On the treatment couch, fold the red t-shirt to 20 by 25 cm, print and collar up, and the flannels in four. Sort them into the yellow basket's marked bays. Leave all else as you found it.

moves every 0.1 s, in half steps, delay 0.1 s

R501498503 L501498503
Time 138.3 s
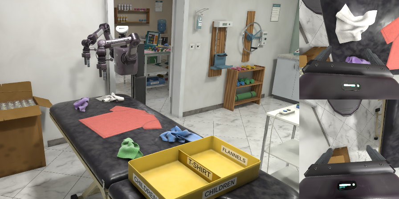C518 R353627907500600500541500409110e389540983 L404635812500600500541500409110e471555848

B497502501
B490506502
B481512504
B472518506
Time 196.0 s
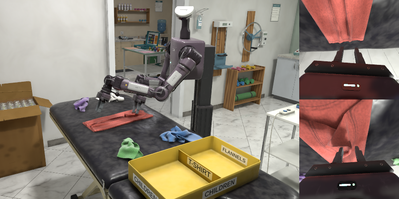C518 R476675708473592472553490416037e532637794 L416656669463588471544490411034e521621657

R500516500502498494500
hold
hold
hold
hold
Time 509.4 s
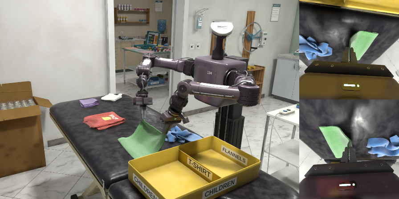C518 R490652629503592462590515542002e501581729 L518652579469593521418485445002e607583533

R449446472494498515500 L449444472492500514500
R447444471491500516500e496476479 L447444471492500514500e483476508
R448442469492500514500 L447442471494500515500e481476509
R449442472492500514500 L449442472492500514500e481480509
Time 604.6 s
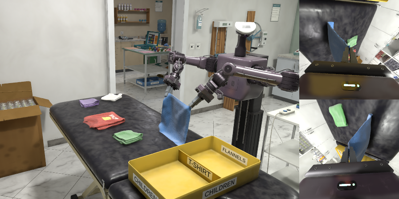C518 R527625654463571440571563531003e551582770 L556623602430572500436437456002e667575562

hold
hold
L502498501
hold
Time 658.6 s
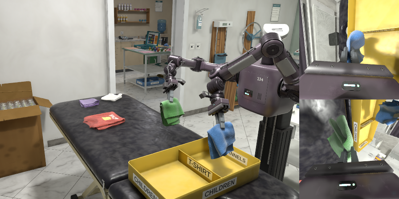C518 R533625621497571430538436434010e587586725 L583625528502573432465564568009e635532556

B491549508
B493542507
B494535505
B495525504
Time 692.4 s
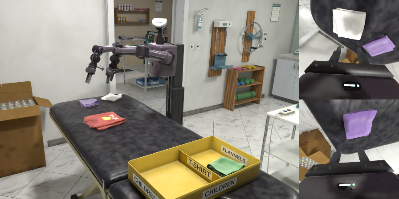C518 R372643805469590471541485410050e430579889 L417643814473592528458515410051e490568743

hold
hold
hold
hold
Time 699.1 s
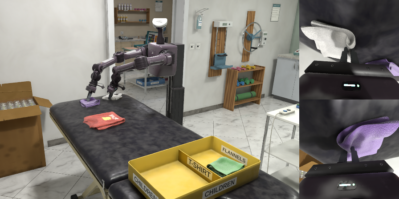C518 R373680793468590470542485411012e434599875 L418679811470592527463515408009e487588742

hold
R504490500 L505490504
R507468499 L504468506
R505444498503500499495 L504446506501500498500
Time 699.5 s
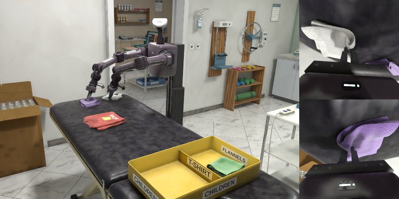C518 R373679793469590470542485411011e434599875 L418678811470592527463515408008e487587742

R504422500503500499495 L506424507501502498500
R511410500504500502495 L513412506496508498500e504452500
R513410506507500503500 L514410502493514501500e506446502
R513412506511500505500 L515412500490520502500e507448503
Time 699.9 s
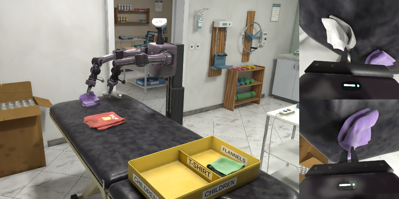C518 R374664792469591472542486410009e433591876 L419664812472592526461514409008e489580741

R515416506513500506500 L517418496490526502500e509450504
R516430509513500506500 L514430493490528502500
R515444511511500505500 L512444492490528502500
R516458513511500505500 L511456490489528504500
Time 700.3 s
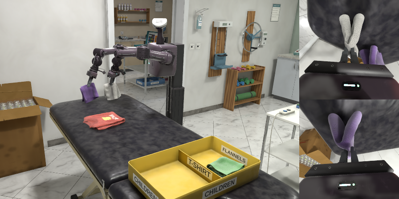C518 R376646794465591479543496410009e434581874 L422646810475594525445507417007e491568741

R514468517511500505500 L509464484489528506500
R515472520509500504500e505476493 L509468478489528506500
R516474524508502501500e505472498 L511470474488528508500
R514474528508502501500e506470502 L515472470489528510500
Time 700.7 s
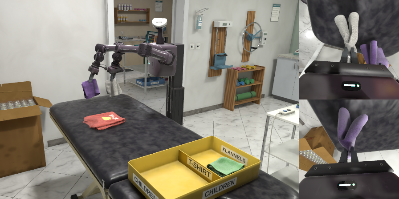C518 R379639796462592486543504410009e435575873 L424638807476595522429498430007e495563741

R515476530510502502500e507472505 L516474468489528510500
R516478533510502502500e507468509 L516474463489530510500
R514482534508502501500e506468511 L515476461489530510500
R513484536508502501500e505472513 L515478461489530510500
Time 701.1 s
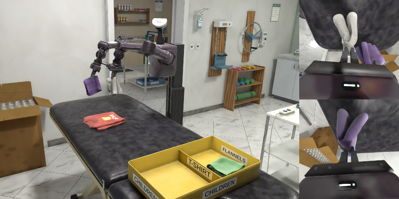C518 R382633803461592493541510409009e436568876 L427632799473594520416487448007e502559737

R515484537508502501500e507472514 L517480461488530512500
R516484539508502501500e507470514 L517482461488532512500
R516484539508500501500e508470512 L517484460488532512500
R516486539508500501500e509470510 L517484461488530512500
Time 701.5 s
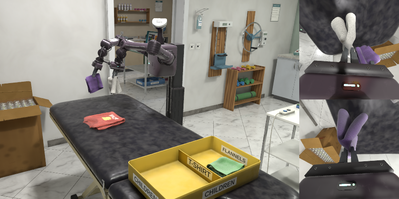C518 R385630810460592498540516410009e437561881 L430628790469593519408476470007e511558732

R516486539510502502500e511470509 L514486462488530512500
R515486537510502502500e513472506 L515488465488530512500
R515488537508502501500e515470506 L514488467488530512500
R517488536508502501500e517468507 L513490471487530510500
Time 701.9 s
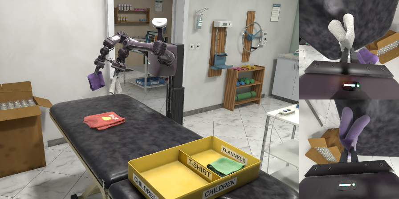C518 R388627818459591505539522411009e439553884 L433625781465592518406465494007e520559727

R517488536508502501500e518468503 L512490472487530510500
R516488538508502501500e518470503 L512492472489530510500
R516488538510502502500e519472502 L512492472489530510500
R517488536510500502500e522472501 L514490473487528510500
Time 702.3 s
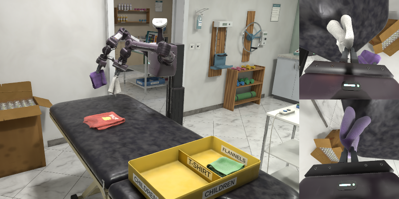C518 R391625825458590510538528412009e443546887 L436623774462590519411458519007e528561724

R517490536508500501500e523470501 L513492475487528510500
R516490538508502501500e523472503 L513492475489530510500
R516490538508502501500e515480504 L511490474488530512500
R518490538510502502500e510486507 L511492474488530512500
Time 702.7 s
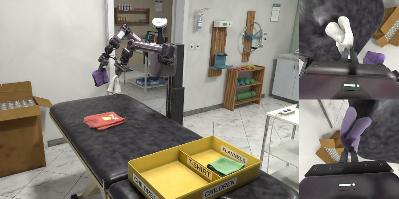C518 R394623833457589516537534413009e448539888 L438621767459589520421454541007e535564722

R518490540510502502500e515482506 L510494476487530510500
R518490540510502502500e523478503 L510494476487528510500
R518492538508502501500e517482505 L512494477489528510500
R518492538508502501500e511488509 L512494477489530510500
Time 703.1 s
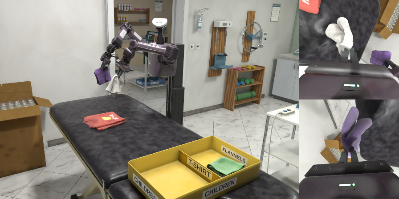C518 R398621841456587523535540415009e452534891 L440620761456587521437453561007e541567721

R518494538510500502500e509490510 L511494479489530510500
R516494538507500503500e515486504 L509496480489528510500
R514494534507502503500e522480499 L508496482490524509500
R512496527506502501500e517486496 L508498486491518507500
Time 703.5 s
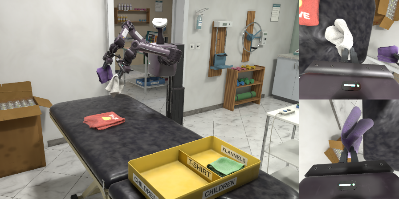C518 R402620849454585528534545418009e455531894 L443619756454586524456454577007e546570720

R511498520504502500500 L508498492493514506500
R507500514 L503498497
L502498501
hold
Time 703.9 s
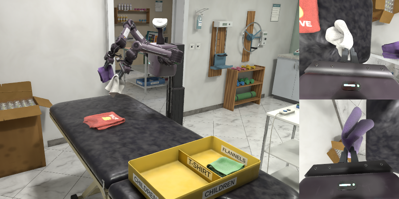C518 R404619853455583531533548419009e458529894 L444619753454585525466456583007e548571720

R501498503
hold
hold
hold
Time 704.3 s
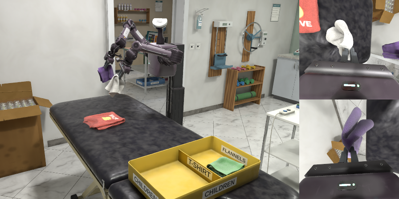C518 R403619853455583531533548419009e458529894 L444619753454585525466456583007e548572720

R500498504 L502498505
L502498505500502500500
hold
hold
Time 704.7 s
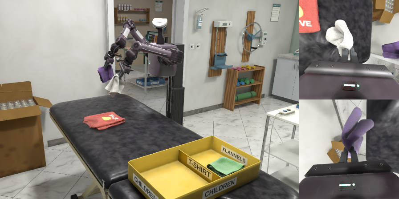C518 R403619853455583531533548419009e458529895 L444619753454585526466456583007e548572720

L501498503
hold
hold
hold
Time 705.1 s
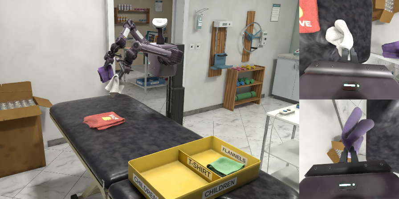C518 R403619853455583531533548419009e458529895 L444619753454585526466456583007e548571720

hold
hold
hold
hold
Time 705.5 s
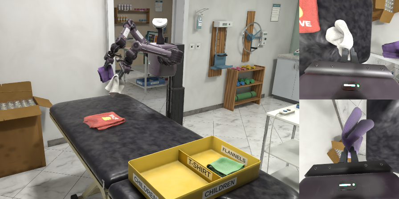C518 R403619853455583531533548419009e458529895 L444619753454585526466456583007e548571720

hold
hold
hold
hold
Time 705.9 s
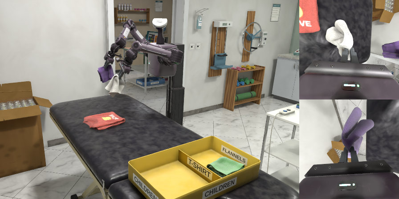C518 R403619853455583531533548419009e458529895 L444619753454585526466456583007e548571720

hold
hold
hold
B500502500
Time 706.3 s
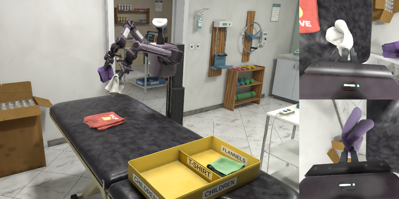C518 R403619853455583531533548419009e458529895 L444619753454585526466456583007e548571720

B499506500
B499509501
B499512501
B498515501
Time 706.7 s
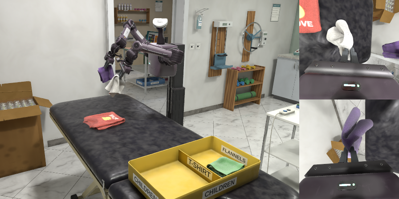C518 R404619851455584531533548419009e459529892 L445619751454585526466456583007e549571718

B498518501
B498521502
B497524502
B496527502
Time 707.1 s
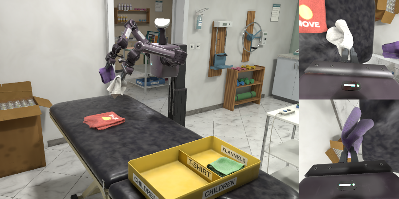C518 R408619842454584531533548419009e462529885 L449619743454585526466456583007e553571711

B496530502
B496533503
B496535503
B496538503
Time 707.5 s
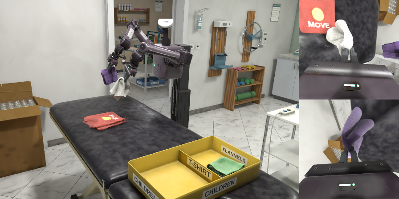C518 R415619829454583530534548419009e468529873 L457619730454585525465456583007e560571699

B496540503
B495542503
B495545504
B494548504
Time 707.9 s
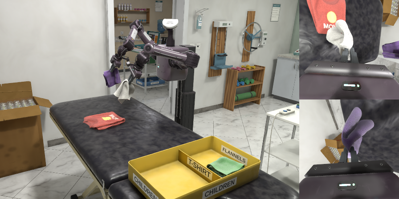C518 R423619811454584530535548420009e475529856 L466619712454585525464456583007e569571684

B494550504
B494551504
B494553504
B493555504
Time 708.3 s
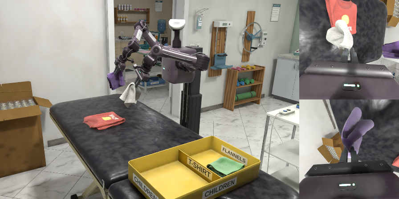C518 R434619790453583530536548420009e485529836 L478619691453585524463456582007e581572664

B493557504
B493558505
R504498502 B493559505
B493560505
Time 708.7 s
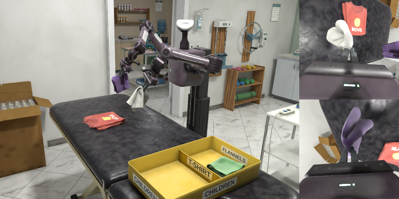C518 R446619765453583529537548420009e497529812 L491619668453585524462456582007e595571642

B493562504
R501498503500498500500 B493563505
B493563505
B492563505
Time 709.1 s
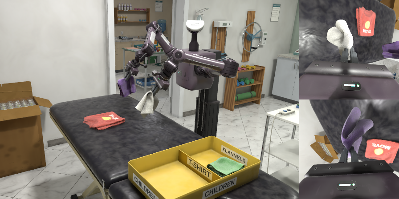C518 R460619739453583528538548421009e510528787 L506619642453585523461456581007e611571619

B492563505
B492564505
B493564505
R501500503 B493565505
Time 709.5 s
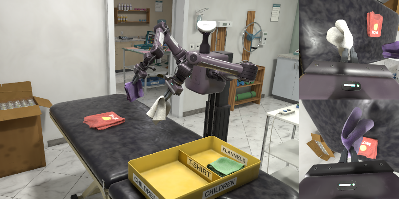C518 R474619712452583527540548422009e523528761 L523619616452585522460456580007e627571594

B492564505
B492564505
B493563505
B493563505
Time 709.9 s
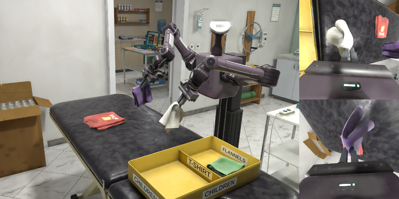C518 R489619685452583526541548423009e538529735 L539619590452585522459456580007e644571570

B492562505
B493561504
B493559504
B493558505
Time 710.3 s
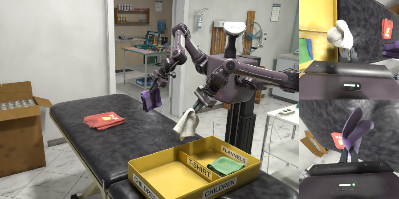C518 R504619660451583526542548423009e552529711 L555619566451585521457456579007e660571547

B493557505
B494556504
B494554504
B494551504
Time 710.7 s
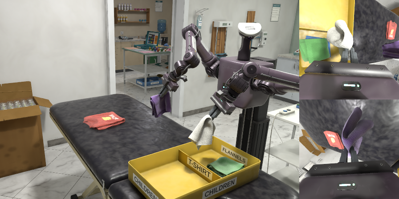C518 R518619637451583525543548424009e565529688 L570619543451585520456456579007e676571525

B494550504
B494548504
B494546503
B495543503
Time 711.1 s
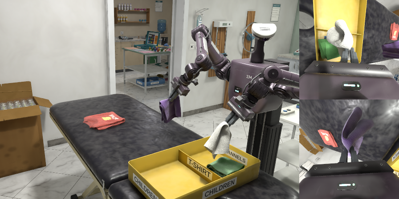C518 R530619617451583524544548424009e577529668 L584619524451585520455456578007e690571507

B495541503
B496538503
B496536503
B496533503
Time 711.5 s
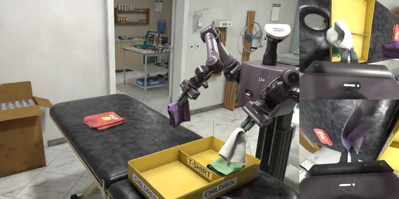C518 R541619601450583524545548425009e587529652 L595619508451585519455456578007e701571492

B496531502
B497528502
B497525502
B498521502
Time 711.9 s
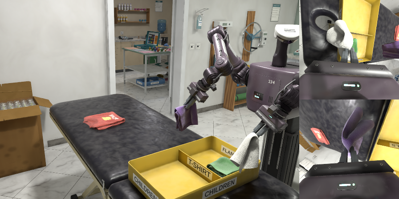C518 R549619589450583524545548425009e595529640 L604619497451585519454456577007e710571481

B498518501
B498516501
B498513501
B499509501
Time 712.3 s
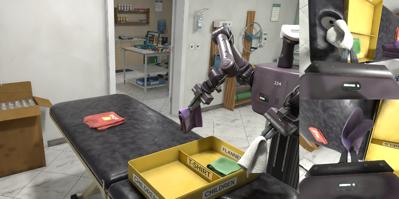C518 R553619582450583523545548425009e600529633 L608619490451585519454456577007e716571474

B500506501
hold
hold
hold
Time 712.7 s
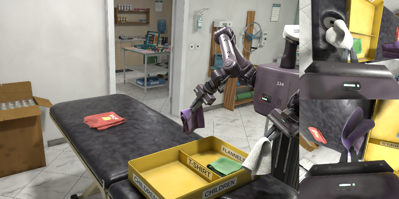C518 R554619580450583523546548425009e601529630 L610619488451585518454456577007e718571471

hold
hold
hold
hold
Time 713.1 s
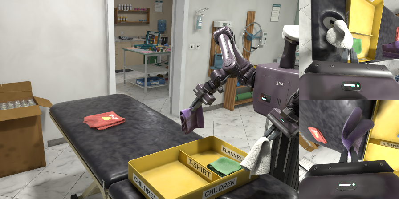C518 R554619580450583523546548425009e601528630 L610619488451585518454456577007e718571472

hold
hold
hold
hold
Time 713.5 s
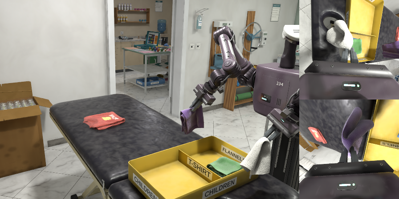C518 R554619580450583523546548425009e601529630 L610619488451585518454456577007e718571472

hold
hold
hold
R498506521
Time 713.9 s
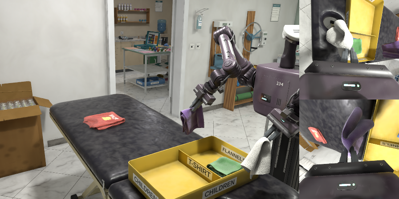C518 R554619580450583523546548425009e601529630 L610619488451585518454456577007e718571472

R493514536500502500500
R490524544501502498500
R491534542
R498548525
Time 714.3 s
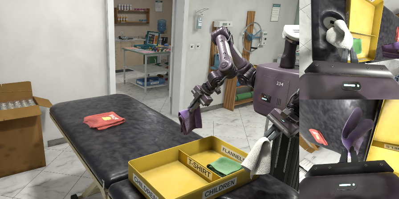C518 R552623587451584524545548425009e599530634 L610619488451585518454456577007e718571472

R504556506502500501500e481520474
R507554494e485522459
R510550487503500503500
R516542478
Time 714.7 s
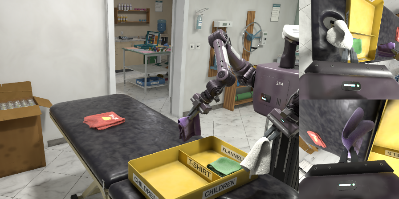C518 R553635588451583525545549425009e595533631 L610619488451585518454456577007e718571472

R523532466502500501500
R529526458504500502500
R532522451
R533524449
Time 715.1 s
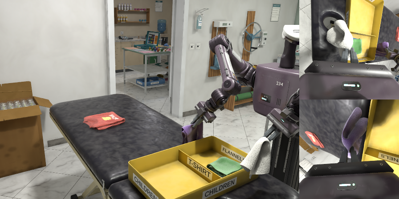C518 R558643579449582528544552426009e594539619 L610619488451585518454456577007e718571472

R531528454e496538448
R529532458498498499500e479554463
R526536459496498498500e468566473
R523538462494500498500e472568475
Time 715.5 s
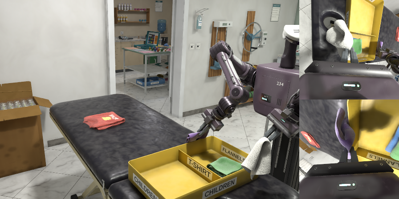C518 R565649568449582527544551426009e593547609 L610619488451585518454456577007e718571472

R522540464493500495500e479560478
R519544465492498494500e485554480
R518544469492498494500e488550482
R512526483e494532489
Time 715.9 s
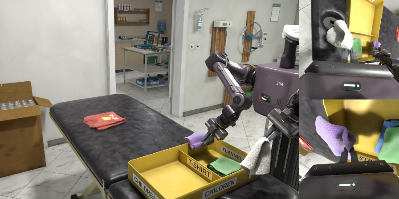C518 R569659560452585523546546424009e588560604 L610619488451585518454456577007e718571472

R503508497
hold
hold
hold
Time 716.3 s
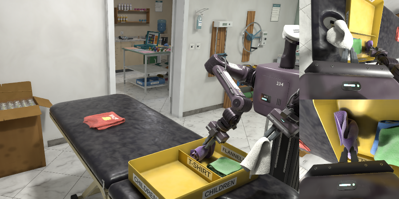C518 R570661558453586521547544424009e587564603 L610619488451585518454456577007e718571472

hold
hold
hold
hold
